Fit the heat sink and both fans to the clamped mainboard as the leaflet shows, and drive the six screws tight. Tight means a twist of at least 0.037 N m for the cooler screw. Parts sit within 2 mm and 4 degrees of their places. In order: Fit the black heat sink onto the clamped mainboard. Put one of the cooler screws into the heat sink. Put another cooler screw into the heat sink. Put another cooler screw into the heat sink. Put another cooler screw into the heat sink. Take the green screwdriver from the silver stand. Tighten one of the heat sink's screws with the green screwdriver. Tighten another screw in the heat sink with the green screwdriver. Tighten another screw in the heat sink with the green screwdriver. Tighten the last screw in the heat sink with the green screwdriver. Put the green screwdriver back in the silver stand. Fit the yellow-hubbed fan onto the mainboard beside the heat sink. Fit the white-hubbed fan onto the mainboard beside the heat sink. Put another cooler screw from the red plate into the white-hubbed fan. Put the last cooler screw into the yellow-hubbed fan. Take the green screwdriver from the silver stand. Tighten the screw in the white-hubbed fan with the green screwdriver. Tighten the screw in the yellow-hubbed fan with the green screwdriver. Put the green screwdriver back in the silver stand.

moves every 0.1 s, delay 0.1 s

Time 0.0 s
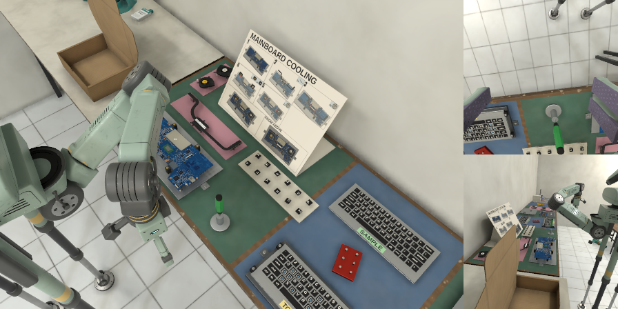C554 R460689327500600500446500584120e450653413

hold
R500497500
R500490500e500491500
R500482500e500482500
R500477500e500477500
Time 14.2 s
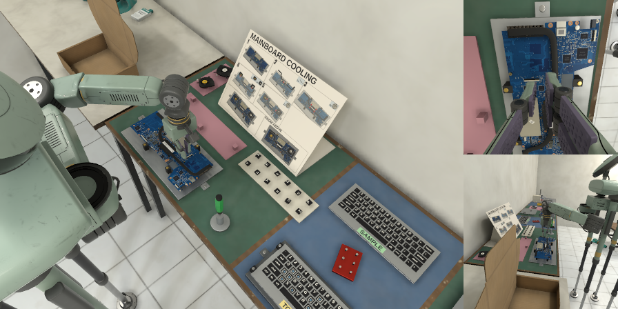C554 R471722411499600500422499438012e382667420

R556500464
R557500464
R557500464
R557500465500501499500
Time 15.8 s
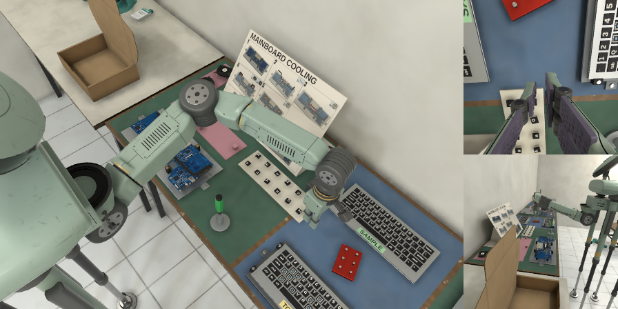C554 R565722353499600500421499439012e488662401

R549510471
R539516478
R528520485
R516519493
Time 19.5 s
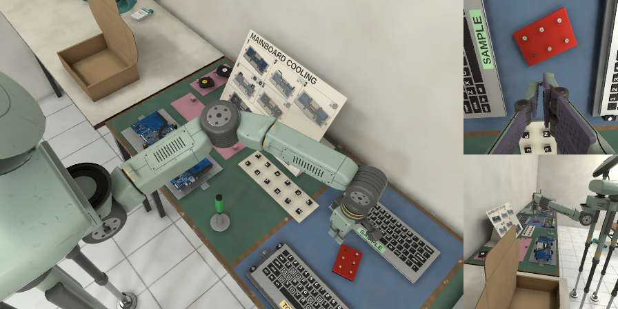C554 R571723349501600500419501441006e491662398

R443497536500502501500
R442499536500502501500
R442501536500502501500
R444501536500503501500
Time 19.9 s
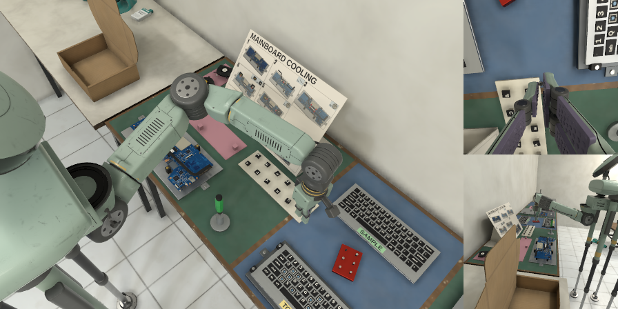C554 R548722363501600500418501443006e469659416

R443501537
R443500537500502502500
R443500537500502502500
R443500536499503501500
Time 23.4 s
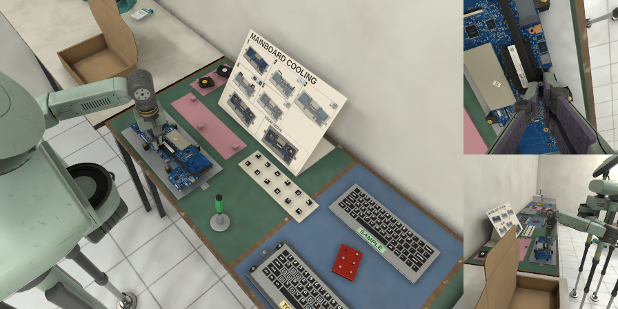C554 R440730430500600500410500457007e355680401

hold
hold
R500500500
R500498500
R500494500
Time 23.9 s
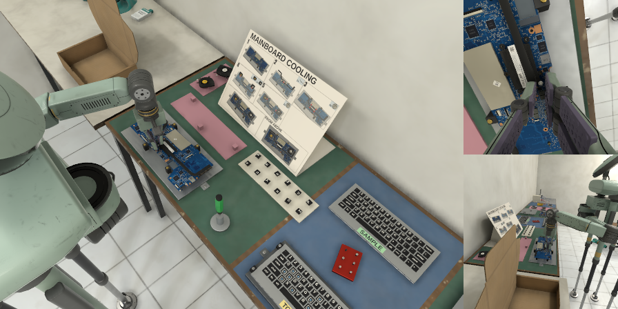C554 R440730430500600500410500457012e355680401

R500489500
R500489500
hold
hold
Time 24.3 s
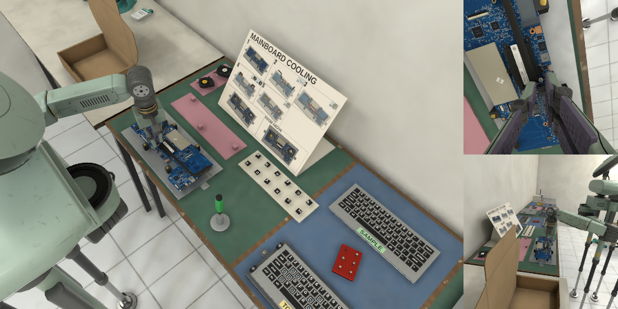C554 R440726430500600500410500457012e355678401

hold
R506493496
R513488491
R526488483500499500500
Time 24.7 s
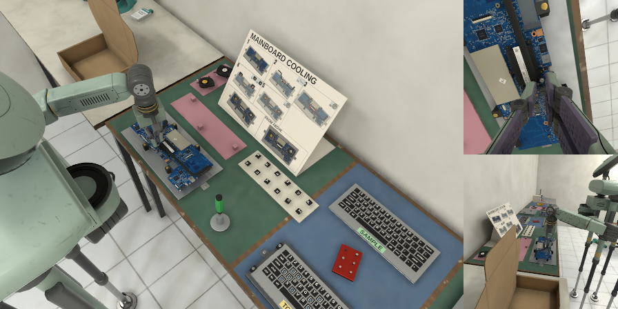C554 R442724428500600500410500457012e357677402

R538494475
R548497467500498500500
R553499463500498500500
R555500461500498500500
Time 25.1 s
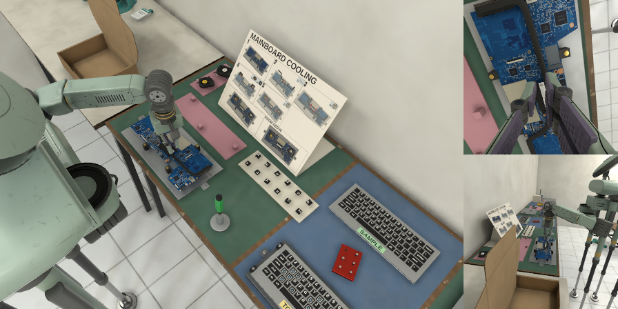C554 R460722416500600501411500454012e371671414

R555501461499498500500
R556500461499497499500
R556500462
R556500461500498499500
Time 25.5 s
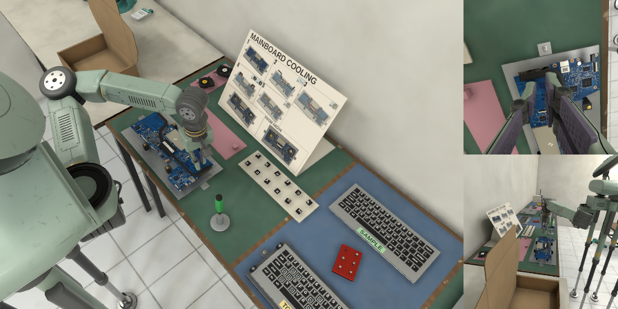C554 R483722401500600500413500452012e397664426

R556500461500498499500
R556500462500497499500
R556500462
R556500462500498499500
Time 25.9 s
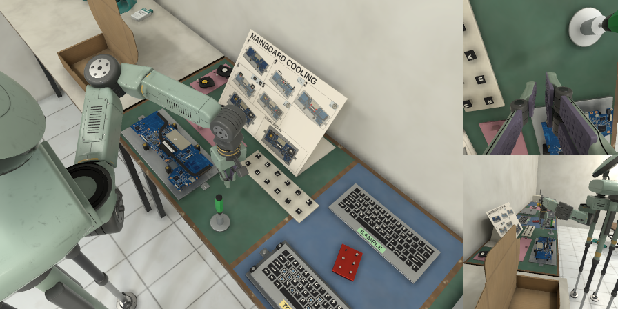C554 R506722385499600500414500449012e427659429

R556500461500498499500
R556500462499498499500
R555500463499498499500
R556500463500497499500
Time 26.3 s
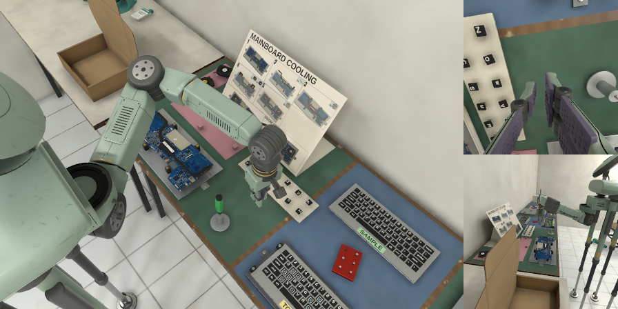C554 R528722370499600500416499446012e455658422

R557500462
R556500463500498499500
R557501462500498499500
R556503463500498499500
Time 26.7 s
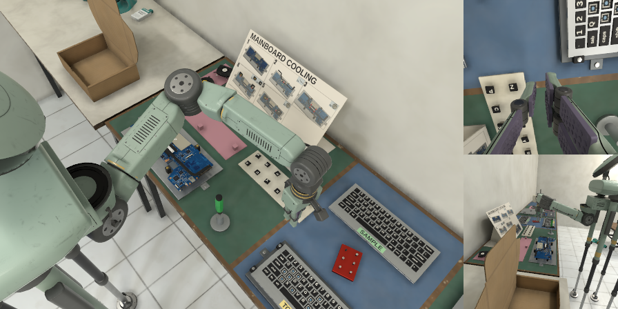C554 R551722354499600500417499444012e479658408

R556505462500498499500
R552508465500498499500
R546513470500498499500
R535518479
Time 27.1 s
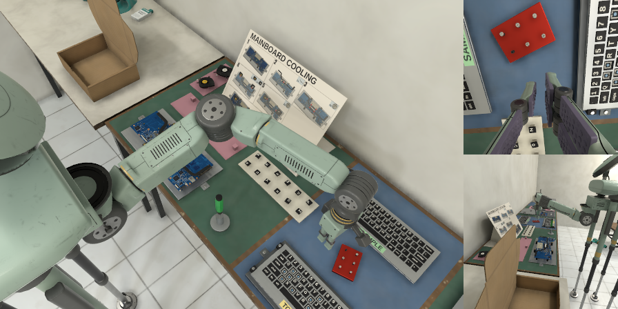C554 R572725339499600500419499441012e498663389

R524521487500499498500
R513519494
R505514499500499499500
R501508501
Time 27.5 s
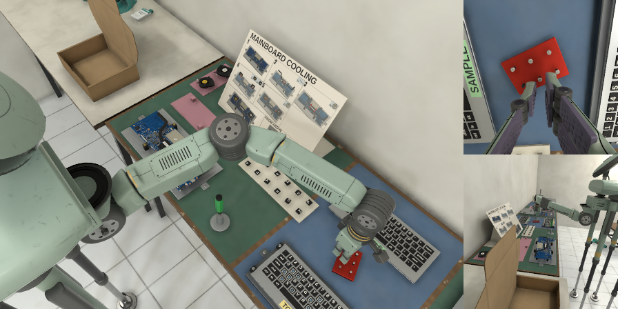C554 R579732336500600500420500440012e502668383

hold
hold
hold
R500503501
R500505501
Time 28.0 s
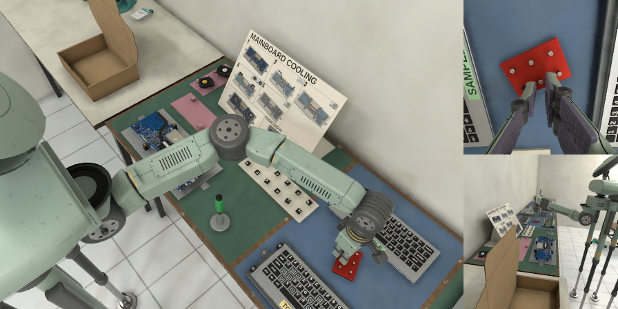C554 R579733336500600500420500440012e502668384

R500506500
R500504500
R500503500
hold
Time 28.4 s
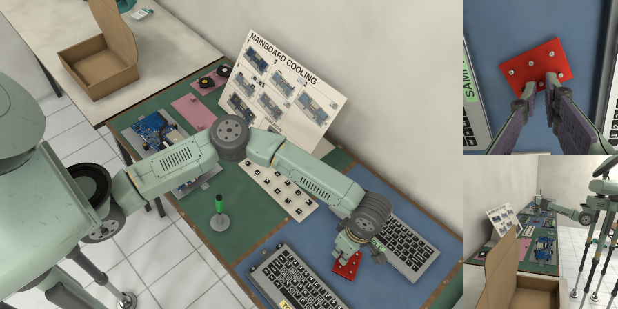C554 R579735336500600500420500440012e502669384

hold
hold
R500500500500500500494
hold
hold
